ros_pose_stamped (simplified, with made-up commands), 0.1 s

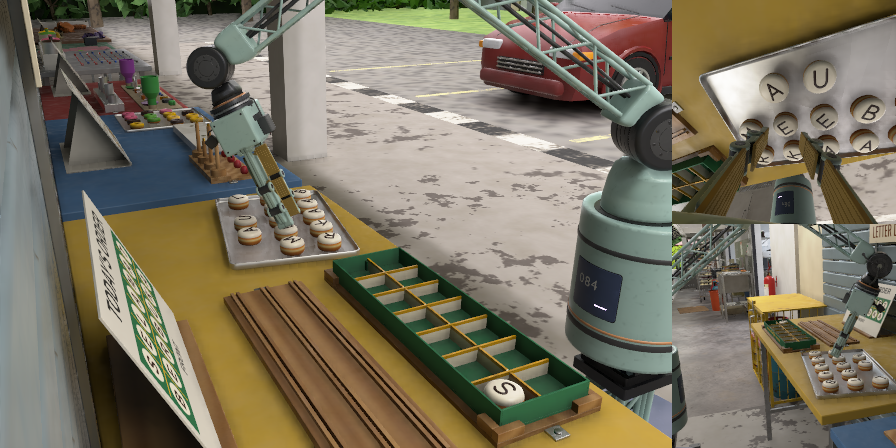R 754 -311 61, -35 23 -91, -55 -84 0, 61. Camera 1198 912 532, -39 -85 -36, -91 42 -1
pose: {position: {x: 0.7544, y: -0.3108, z: 0.0612}, orientation: {x: -0.936, y: 0.278, z: 0.207, w: 0.063}}
gripper: {position: 0.0607}

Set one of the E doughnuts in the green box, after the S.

pose: {position: {x: 0.7548, y: -0.3110, z: 0.0497}, orientation: {x: -0.936, y: 0.282, z: 0.204, w: 0.062}}
